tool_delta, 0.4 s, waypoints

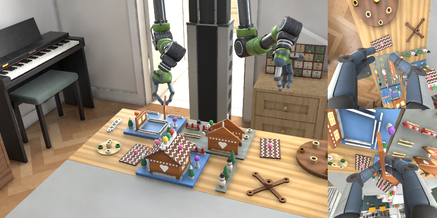R -47 776 1499, 3 94 -35, 100 -6 -6, 3, tips 0 -9 145, 12 10 146, -12 11 146. L 441 657 1352, 5 98 -20, -65 -12 -75, 30, tips 0 24 145, 12 -23 146, -12 -24 147. Base. Camera 951, -3 48 88, 100 7 0

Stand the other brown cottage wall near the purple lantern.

R533486551511498532497t500513493i500487494m500487494 L500500500500500501501t500500500i500501500m500500500 B500500500
